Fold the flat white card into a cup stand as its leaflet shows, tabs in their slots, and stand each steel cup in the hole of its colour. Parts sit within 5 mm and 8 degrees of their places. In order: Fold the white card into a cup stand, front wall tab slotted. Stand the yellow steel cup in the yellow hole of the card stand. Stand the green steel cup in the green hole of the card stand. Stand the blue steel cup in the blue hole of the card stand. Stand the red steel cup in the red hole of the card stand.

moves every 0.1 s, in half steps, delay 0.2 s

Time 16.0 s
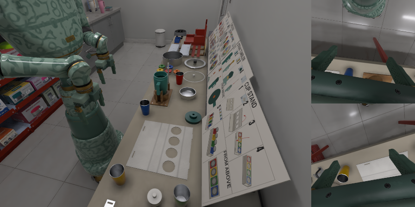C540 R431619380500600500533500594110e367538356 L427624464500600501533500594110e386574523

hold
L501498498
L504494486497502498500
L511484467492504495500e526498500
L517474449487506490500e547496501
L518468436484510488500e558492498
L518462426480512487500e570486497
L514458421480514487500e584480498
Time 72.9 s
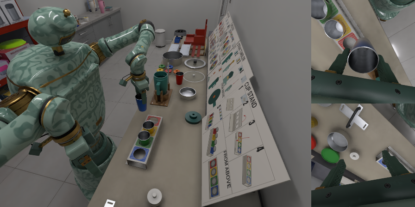C540 R450615317520598494442517580082e385579275 L479628408499600501452499588059e488561475

L496500396e495510402
L496500396e487512403
L495500398e480512403
L495502398e474514406
L497510402497500498500e472526409
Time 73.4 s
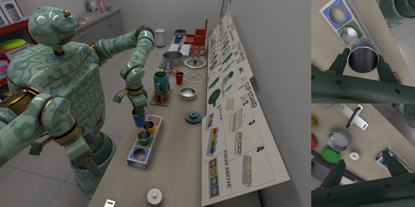C540 R450615317520598494442517580082e385579275 L477629380499600501452498588059e485563447

L498534416
L498556435
L500562462
L500556486
L501534498
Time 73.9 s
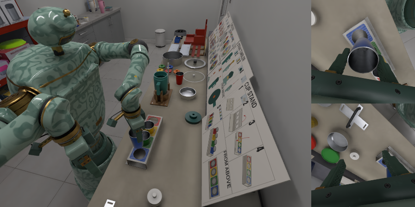C540 R450615317520598494442517580082e385579275 L476637358499600501452499588059e479573428

hold
hold
L499500502
L499504502
L500526500
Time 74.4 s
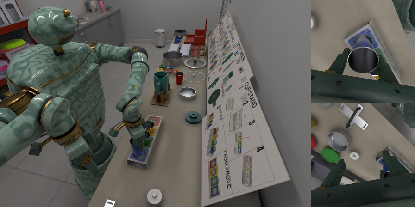C540 R450615317521598494442517580082e385579275 L476644357500600500452500587059e479576428

L500548500
L498556499
L498550499
L500536500
L499520502500500500523
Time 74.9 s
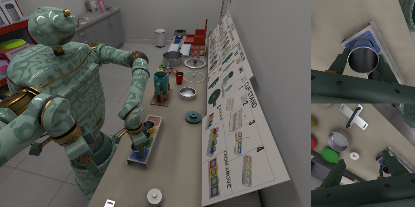C540 R450615317520598494442517580082e385579275 L476655356500600500451499587059e479583426

L499508502
L498504499
L500502500
L499500502
hold
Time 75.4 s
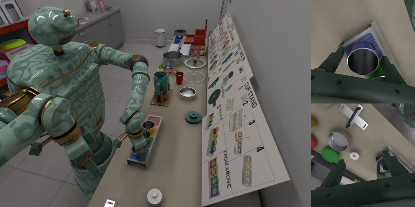C540 R450615317520598494442517580082e385579275 L476659356499600500452499587082e479586426

hold
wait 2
L500472500
L501442503
L505422510
L515414521
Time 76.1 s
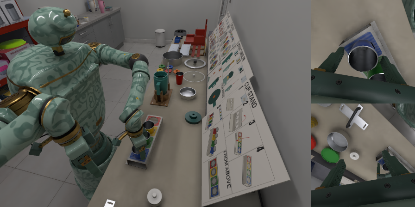C540 R450615317520598494442517580082e385579275 L477652357500600500452500587082e479582427

L534430544
L550454567
L561478580
L565494585500502500500
L566498588500504500500
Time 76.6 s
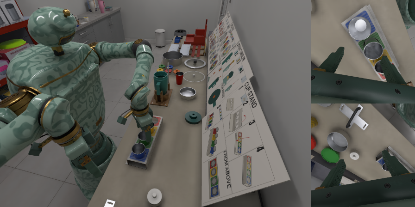C540 R450615317521598494442517580082e385579275 L487637370500600500452500588082e486571442

L566498588502506501500
L566500588502508501500
L565500585502508501500
L563500584503506499500
L563500584501506498506
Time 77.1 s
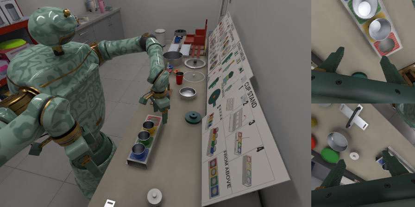C540 R450615317521598494442517580082e385579275 L506637394500600499457500590082e491573465

L565498585500508500500
L564498587502508501500
L561500587502506501500
L558500588501506498500
L551498593501506498500
